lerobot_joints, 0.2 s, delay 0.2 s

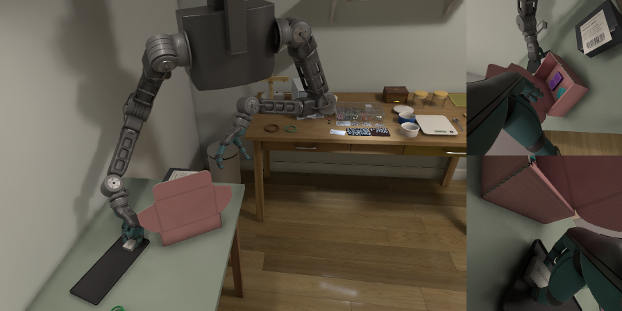R joints -39 20 27 91 87 -39 -119, 268 -514 18, 37 -33 -87, 67 74 0, 21, tips 15 22 124, 16 72 125, 6 44 64, -10 42 56. L joints 4 27 -81 133 -12 -69 -9, 181 -68 203, 42 5 -91, -8 100 2, 96, tips 15 12 123, 21 -106 124, 4 -106 125, -13 -107 122. Torso joints 603. Base. Camera 1186 -341 925, -80 22 -55, 31 95 -7
{"right_j1.pos": -39.0, "right_j2.pos": 20.3, "right_j3.pos": 27.3, "right_j4.pos": 90.8, "right_j5.pos": 86.5, "right_j6.pos": -39.0, "right_j7.pos": -119.3, "right_grip.pos": 22, "right_thumb_x.pos": 14.9, "right_thumb_y.pos": 21.8, "right_thumb_z.pos": 124.2, "right_index_x.pos": 15.6, "right_index_y.pos": 71.7, "right_index_z.pos": 125.1, "right_middle_x.pos": 6.3, "right_middle_y.pos": 44.0, "right_middle_z.pos": 63.7, "right_ring_x.pos": -10.2, "right_ring_y.pos": 42.2, "right_ring_z.pos": 56.4, "left_j1.pos": 4.0, "left_j2.pos": 27.4, "left_j3.pos": -80.8, "left_j4.pos": 133.5, "left_j5.pos": -11.6, "left_j6.pos": -68.9, "left_j7.pos": -9.0, "left_grip.pos": 100, "left_thumb_x.pos": 15.0, "left_thumb_y.pos": 12.0, "left_thumb_z.pos": 123.1, "left_index_x.pos": 21.1, "left_index_y.pos": -105.7, "left_index_z.pos": 124.2, "left_middle_x.pos": 4.0, "left_middle_y.pos": -106.2, "left_middle_z.pos": 125.3, "left_ring_x.pos": -12.5, "left_ring_y.pos": -106.9, "left_ring_z.pos": 121.5, "t1.pos": 603.5, "forward.pos": 0.0, "left.pos": 0.0, "turn_left.pos": 0.0}

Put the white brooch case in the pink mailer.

{"right_j1.pos": -40.0, "right_j2.pos": 20.7, "right_j3.pos": 27.8, "right_j4.pos": 92.4, "right_j5.pos": 86.1, "right_j6.pos": -39.3, "right_j7.pos": -118.0, "right_grip.pos": 6, "right_thumb_x.pos": 15.0, "right_thumb_y.pos": 28.1, "right_thumb_z.pos": 123.0, "right_index_x.pos": 16.2, "right_index_y.pos": 65.9, "right_index_z.pos": 124.3, "right_middle_x.pos": 6.3, "right_middle_y.pos": 43.9, "right_middle_z.pos": 63.7, "right_ring_x.pos": -10.2, "right_ring_y.pos": 42.6, "right_ring_z.pos": 56.6, "left_j1.pos": 4.0, "left_j2.pos": 27.4, "left_j3.pos": -80.9, "left_j4.pos": 133.5, "left_j5.pos": -11.6, "left_j6.pos": -68.9, "left_j7.pos": -9.0, "left_grip.pos": 100, "left_thumb_x.pos": 15.0, "left_thumb_y.pos": 12.0, "left_thumb_z.pos": 123.1, "left_index_x.pos": 21.1, "left_index_y.pos": -105.7, "left_index_z.pos": 124.2, "left_middle_x.pos": 4.0, "left_middle_y.pos": -106.2, "left_middle_z.pos": 125.3, "left_ring_x.pos": -12.5, "left_ring_y.pos": -106.9, "left_ring_z.pos": 121.6, "t1.pos": 603.5, "forward.pos": 0.0, "left.pos": 0.1, "turn_left.pos": 0.0}
